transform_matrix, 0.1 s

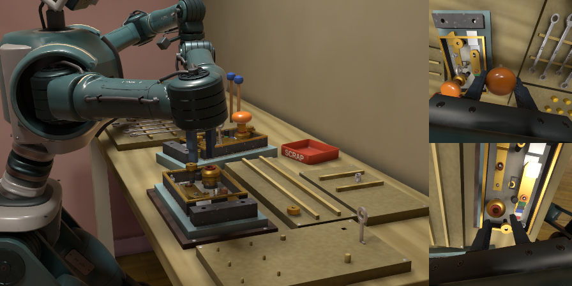R 320 -131 81, 0 -1 -100, -84 -55 0, 36. L 340 232 148, -1 0 -100, -20 98 0, 51. Base. Camera 201 -1373 460, 11 96 -27, 99 -13 -3
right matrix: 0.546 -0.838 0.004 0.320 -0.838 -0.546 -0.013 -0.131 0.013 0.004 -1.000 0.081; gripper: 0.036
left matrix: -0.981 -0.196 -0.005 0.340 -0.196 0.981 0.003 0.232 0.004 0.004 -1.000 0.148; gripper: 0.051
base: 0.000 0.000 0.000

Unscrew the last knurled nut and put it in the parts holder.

right matrix: 0.384 -0.923 0.001 0.303 -0.923 -0.384 -0.013 -0.113 0.013 0.004 -1.000 0.075
left matrix: -0.981 -0.195 -0.005 0.340 -0.195 0.981 0.002 0.232 0.004 0.003 -1.000 0.149; gripper: 0.041
